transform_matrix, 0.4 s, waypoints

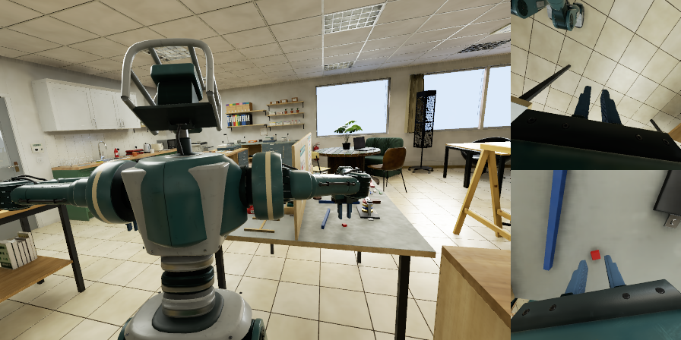R 508 -541 51, 0 0 -100, 21 -98 0, 32. L 301 380 112, 0 0 -100, -2 100 0, 19. Base. Camera -537 -239 492, 98 10 -19, 9 -99 -7
right matrix: 0.978 0.211 0.001 0.508 0.211 -0.978 0.001 -0.541 0.001 0.000 -1.000 0.051; gripper: 0.032
left matrix: -1.000 -0.024 0.003 0.301 -0.024 1.000 0.000 0.380 -0.003 0.000 -1.000 0.112; gripper: 0.019
base: 0.000 0.000 0.000

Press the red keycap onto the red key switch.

right matrix: 0.978 0.210 0.002 0.507 0.210 -0.978 0.001 -0.541 0.002 -0.001 -1.000 0.039
left matrix: -1.000 -0.025 0.006 0.301 -0.025 1.000 -0.001 0.380 -0.006 -0.001 -1.000 0.113
base: -0.001 0.000 0.000
